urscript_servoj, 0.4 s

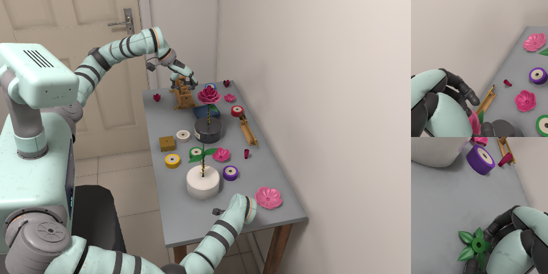R joints 63 26 -45 67 84 -67 -1, 608 -32 797, 0 0 -100, 53 85 0, 11, tips 14 21 90, 15 53 91, 5 37 60. L joints 56 86 -13 115 119 -102 60, 479 313 1108, -1 0 -100, -97 26 1, 16, tips 14 -20 90, 14 -59 91, 5 -37 62. Torso joints 210. Base. Camera 329 -649 1754, 17 73 -67, 97 -22 1
servoj([1.1016, 0.4486, -0.7885, 1.1619, 1.4628, -1.1672, -0.0207]) # right
rq_move(219) # right
set_thumb([0.014, 0.021, 0.090]) # right
set_index([0.015, 0.053, 0.091]) # right
set_middle([0.005, 0.037, 0.060]) # right
servoj([0.9826, 1.4953, -0.2295, 2.0025, 2.0738, -1.7855, 1.0547]) # left
rq_move(206) # left
set_thumb([0.014, -0.020, 0.090]) # left
set_index([0.014, -0.059, 0.091]) # left
set_middle([0.005, -0.037, 0.062]) # left
set_torso([0.210])
set_base([0.000, 0.000, 0.0000])

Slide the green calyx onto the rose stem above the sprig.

servoj([1.1041, 0.4510, -0.7882, 1.1669, 1.4648, -1.1719, -0.0149]) # right
rq_move(234) # right
set_thumb([0.014, 0.024, 0.090]) # right
set_index([0.015, 0.049, 0.090]) # right
set_middle([0.005, 0.037, 0.057]) # right
rq_move(205) # left
